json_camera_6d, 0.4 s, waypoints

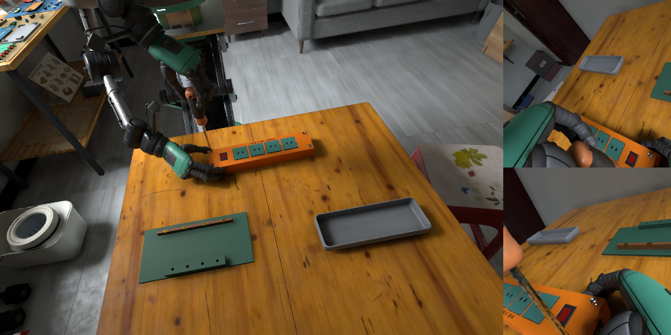R -103 -17 725, 83 6 55, 37 69 -62, 68, tips 15 6 124, 24 90 126, 6 88 125, -10 43 56, -22 42 51. L -133 -155 591, 14 62 77, -92 -22 34, 24, tips 14 -27 124, 23 -65 125, 6 -67 126, -10 -43 56, -21 -38 54. Base. Camera 1237, -10 -64 -77
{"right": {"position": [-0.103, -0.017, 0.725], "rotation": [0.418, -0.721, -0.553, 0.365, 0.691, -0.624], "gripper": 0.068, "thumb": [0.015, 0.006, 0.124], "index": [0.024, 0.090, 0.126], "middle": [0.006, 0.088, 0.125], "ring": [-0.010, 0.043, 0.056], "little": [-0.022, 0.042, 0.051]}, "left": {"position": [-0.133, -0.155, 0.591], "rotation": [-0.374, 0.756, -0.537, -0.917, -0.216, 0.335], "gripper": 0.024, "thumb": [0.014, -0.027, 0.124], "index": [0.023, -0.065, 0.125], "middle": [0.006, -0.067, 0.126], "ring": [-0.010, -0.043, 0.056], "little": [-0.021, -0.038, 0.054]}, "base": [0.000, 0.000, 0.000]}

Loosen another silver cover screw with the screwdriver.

{"right": {"position": [-0.103, -0.018, 0.725], "rotation": [0.418, -0.720, -0.554, 0.367, 0.691, -0.622], "gripper": 0.053, "thumb": [0.018, 0.036, 0.121], "index": [0.022, 0.074, 0.125], "middle": [0.006, 0.072, 0.122], "ring": [-0.010, 0.042, 0.056], "little": [-0.021, 0.041, 0.051]}, "left": {"position": [-0.131, -0.153, 0.594], "rotation": [0.246, 0.751, -0.612, -0.961, 0.274, -0.050], "gripper": 0.009, "thumb": [0.017, -0.054, 0.115], "index": [0.022, -0.054, 0.121], "middle": [0.006, -0.052, 0.120], "ring": [-0.011, -0.043, 0.055], "little": [-0.020, -0.038, 0.054]}, "base": [0.000, 0.000, 0.000]}
